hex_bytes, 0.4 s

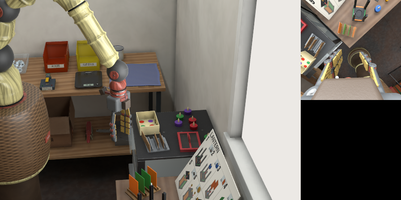R -125 1062 1617, 0 100 -1, -57 0 -82, 63. Camera 1255, 0 49 87, 100 0 0

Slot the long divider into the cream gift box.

7623ECA31803800B39DDA
